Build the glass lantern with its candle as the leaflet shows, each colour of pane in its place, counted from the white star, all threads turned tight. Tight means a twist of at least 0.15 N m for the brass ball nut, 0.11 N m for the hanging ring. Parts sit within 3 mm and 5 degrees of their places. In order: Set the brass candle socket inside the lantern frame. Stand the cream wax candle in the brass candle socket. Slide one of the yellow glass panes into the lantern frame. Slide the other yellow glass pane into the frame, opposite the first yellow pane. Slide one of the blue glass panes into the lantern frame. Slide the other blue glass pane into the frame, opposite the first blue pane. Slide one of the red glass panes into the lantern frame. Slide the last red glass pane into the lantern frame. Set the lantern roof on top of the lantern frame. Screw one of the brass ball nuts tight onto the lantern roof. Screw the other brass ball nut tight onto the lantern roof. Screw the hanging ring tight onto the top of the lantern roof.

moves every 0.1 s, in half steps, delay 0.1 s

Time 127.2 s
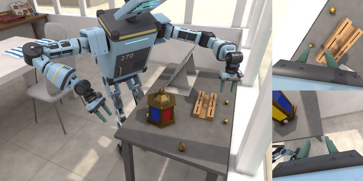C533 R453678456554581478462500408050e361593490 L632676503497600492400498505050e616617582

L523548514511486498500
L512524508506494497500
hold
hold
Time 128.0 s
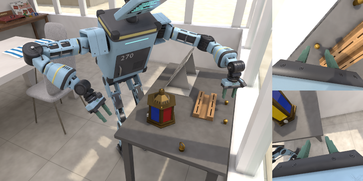C533 R453678456554581478462500408050e361593490 L637687507500600501400500493050e614619579

Le504470496
Le503472494
Le503472494
L500500497e500472494
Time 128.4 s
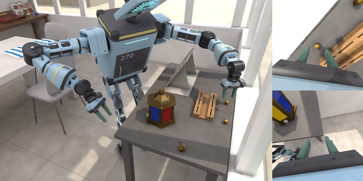C533 R453678456554581478462500408050e361593490 L637687507499600501400500493050e615613578

Le500470492
Le499470493
Le499474493
hold
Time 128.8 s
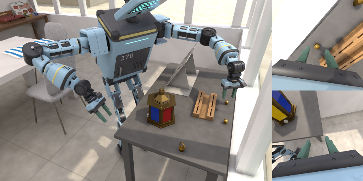C533 R453678456554581478462500408050e361593490 L637687506499600501400499493050e615607576

L500500500
hold
hold
L501516504
L500532508
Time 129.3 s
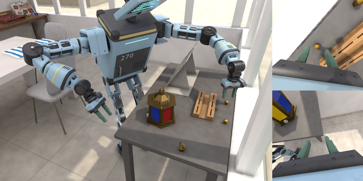C533 R453678456554581478462500408050e361593490 L637688507499600501400499493050e615607575

L500542508
L501538501
L500534500
L500526500
